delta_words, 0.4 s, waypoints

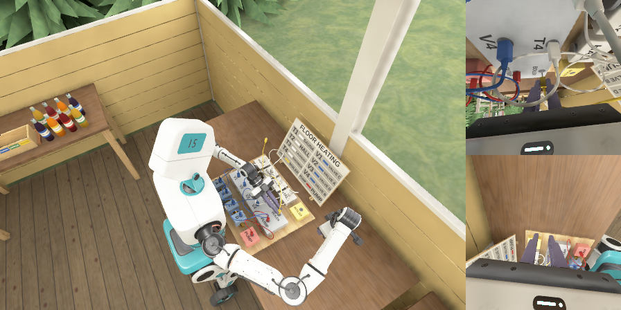R 292 1141 428, -11 97 22, -88 1 -47, 27. L 124 1292 599, 56 57 -60, 73 0 68, 15. Base. Camera 1383, -7 80 60, 100 8 0

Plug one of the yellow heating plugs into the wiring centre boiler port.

R right 0 L right 1 down 12 tipaway 0 close 15
